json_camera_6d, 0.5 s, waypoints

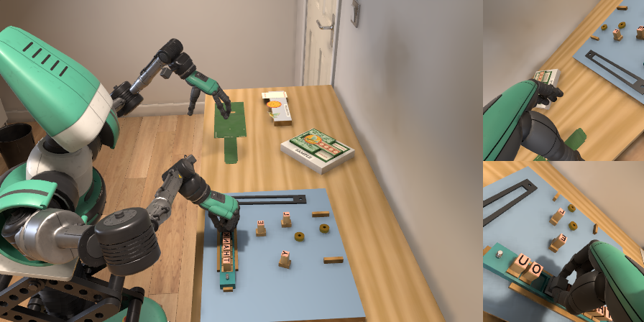R -41 180 1205, 4 83 56, 100 -5 -1, 6, tips 15 32 124, 15 61 125, 7 45 62, -10 43 56, -22 42 51. L -106 -150 1408, 4 82 57, -98 -9 20, 96, tips 15 12 123, 21 -106 124, 4 -106 125, -13 -107 122, -28 -104 102. Base. Camera 899, -3 -82 -56
{"right": {"position": [-0.041, 0.180, 1.205], "rotation": [-0.016, -0.559, 0.829, 0.999, -0.045, -0.011], "gripper": 0.006, "thumb": [0.015, 0.032, 0.124], "index": [0.015, 0.061, 0.125], "middle": [0.007, 0.045, 0.062], "ring": [-0.010, 0.043, 0.056], "little": [-0.022, 0.042, 0.051]}, "left": {"position": [-0.106, -0.150, 1.408], "rotation": [-0.212, 0.562, -0.799, -0.976, -0.091, 0.195], "gripper": 0.096, "thumb": [0.015, 0.012, 0.123], "index": [0.021, -0.106, 0.124], "middle": [0.004, -0.106, 0.125], "ring": [-0.013, -0.107, 0.122], "little": [-0.028, -0.104, 0.102]}, "base": [0.000, 0.000, 0.000]}

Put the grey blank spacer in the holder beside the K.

{"right": {"position": [-0.041, 0.185, 1.207], "rotation": [-0.016, -0.551, 0.835, 0.998, -0.059, -0.020], "gripper": 0.000, "thumb": [0.016, 0.042, 0.121], "index": [0.017, 0.052, 0.123], "middle": [0.007, 0.045, 0.062], "ring": [-0.010, 0.043, 0.056], "little": [-0.022, 0.042, 0.051]}, "left": {"position": [-0.105, -0.149, 1.408], "rotation": [-0.208, 0.560, -0.802, -0.977, -0.087, 0.192], "gripper": 0.096, "thumb": [0.015, 0.012, 0.123], "index": [0.021, -0.106, 0.124], "middle": [0.004, -0.106, 0.125], "ring": [-0.013, -0.107, 0.122], "little": [-0.028, -0.104, 0.102]}, "base": [0.000, 0.000, 0.000]}
